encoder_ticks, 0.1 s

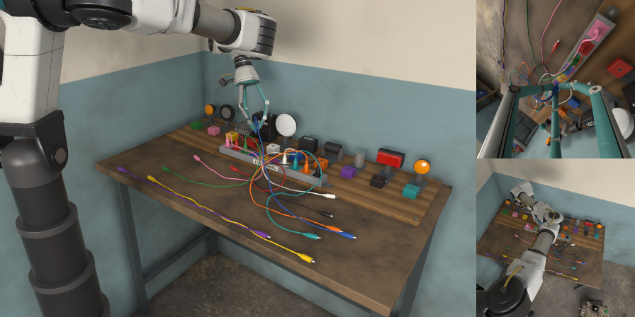R joints 68 39 -80 68 75 -108 58, 553 -406 140, -42 -24 -88, 82 -51 -26, 7, tips 0 -9 198, 11 7 198, -7 3 198. Torso joints 497. Base. Camera -589 -516 608, 88 13 -46, 14 -99 -1
2819,2487,1135,2822,2900,814,2703,7,0,-9,198,11,7,198,-7,3,198,497,0,0,2048

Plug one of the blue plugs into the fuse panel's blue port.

2820,2487,1135,2821,2900,813,2702,5,0,4,193,-9,-5,189,12,-6,190,497,0,0,2048
